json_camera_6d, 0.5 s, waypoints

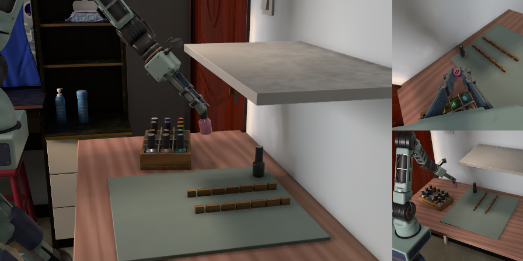R 11 -71 1375, 68 73 6, -22 29 -93, 20. Base. Camera 536, 0 -95 -30
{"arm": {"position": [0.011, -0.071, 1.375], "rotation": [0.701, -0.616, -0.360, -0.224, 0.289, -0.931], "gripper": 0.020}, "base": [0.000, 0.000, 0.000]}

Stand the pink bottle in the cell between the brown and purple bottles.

{"arm": {"position": [-0.090, -0.101, 1.466], "rotation": [0.832, -0.516, -0.205, -0.054, 0.293, -0.955], "gripper": 0.012}, "base": [0.000, 0.000, 0.000]}
